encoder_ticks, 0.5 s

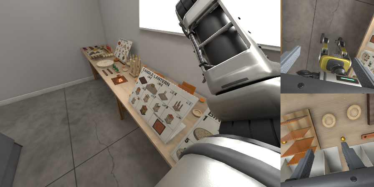R joints 124 19 101 93 57 68 -13, 237 -606 1086, 1 0 -100, -100 0 -1, 58. L joints 156 32 -105 85 145 -115 59, 305 152 1407, 0 0 -100, 0 -100 0, 110. Torso joints 487. Base. Head -35 40. Camera 109 -49 1371, 63 -44 -64, -57 -82 0
3456,2264,3198,3111,2702,2827,1901,58,3818,2410,855,3015,3695,738,2714,110,487,0,0,2048,1651,2502

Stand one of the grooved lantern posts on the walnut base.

3455,2264,3199,3110,2702,2827,1902,58,3817,2410,855,3014,3695,738,2713,110,487,149,0,2051,1651,2502
